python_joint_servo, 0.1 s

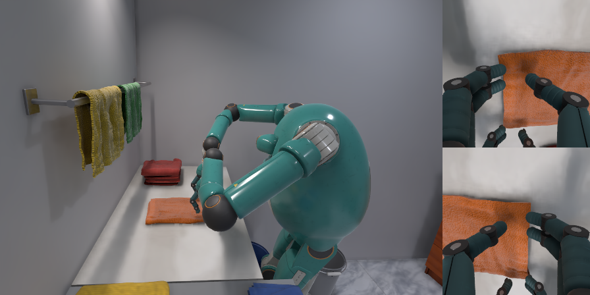R joints 90 39 -93 106 75 -65 -108, 412 -28 824, 10 8 -99, -95 -30 -12, 25, tips 0 -21 144, 12 20 146, -12 21 146. L joints 54 41 -54 120 -126 98 94, 373 104 825, 13 -3 -99, 95 28 12, 25, tips 0 21 144, 12 -21 146, -12 -22 146. Torso joints 477. Base. Camera 170 946 1356, 16 -94 -29, -98 -19 6
right.servo_j([1.578, 0.674, -1.617, 1.842, 1.311, -1.134, -1.883])
right.gripper.move(0.025)
right.move_thumb(0.000, -0.021, 0.144)
right.move_index(0.012, 0.020, 0.146)
right.move_middle(-0.012, 0.021, 0.146)
left.servo_j([0.934, 0.720, -0.949, 2.099, -2.203, 1.718, 1.633])
left.gripper.move(0.025)
left.move_thumb(0.000, 0.021, 0.144)
left.move_index(0.012, -0.021, 0.146)
left.move_middle(-0.012, -0.022, 0.146)
torso.move(0.477)
base.move(0.000, 0.000, 0.000)

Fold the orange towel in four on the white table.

right.servo_j([1.562, 0.654, -1.614, 1.793, 1.348, -1.129, -1.932])
right.gripper.move(0.030)
right.move_thumb(0.000, -0.025, 0.145)
right.move_index(0.012, 0.023, 0.147)
right.move_middle(-0.012, 0.023, 0.147)
left.servo_j([0.926, 0.716, -0.950, 2.061, -2.185, 1.700, 1.607])
left.gripper.move(0.030)
left.move_thumb(0.000, 0.024, 0.146)
left.move_index(0.012, -0.023, 0.147)
left.move_middle(-0.012, -0.023, 0.147)
